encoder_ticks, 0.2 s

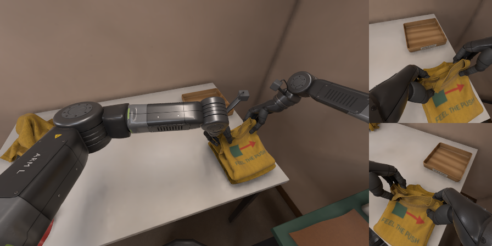R joints 94 51 -100 75 119 -68 1, 509 -263 887, -54 25 -80, 80 45 -40, 4, tips 16 49 121, 21 68 125, 5 68 125, -12 65 121, -27 66 109. L joints 85 4 -89 90 58 -73 122, 464 -165 887, -18 -57 -80, -87 -30 40, 5, tips 15 -45 122, 21 -62 125, 4 -67 124, -12 -61 120, -28 -63 110. Torso joints 257. Base. Head 0 42. Camera 112 -3 1347, 69 0 -72, 0 -100 0
3119,2633,907,2897,3401,1276,2061,4,16,49,121,21,68,125,5,68,125,-12,65,121,-27,66,109,3010,2097,1037,3070,2712,1223,3441,5,15,-45,122,21,-62,125,4,-67,124,-12,-61,120,-28,-63,110,257,0,0,2048,2048,2525

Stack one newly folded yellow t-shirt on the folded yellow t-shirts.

3116,2622,906,2881,3405,1267,2059,0,17,58,117,21,61,123,5,65,124,-12,65,120,-27,67,109,3004,2099,1041,3060,2720,1230,3430,0,17,-56,116,20,-52,122,4,-66,123,-12,-61,120,-28,-63,110,257,0,0,2048,2046,2525
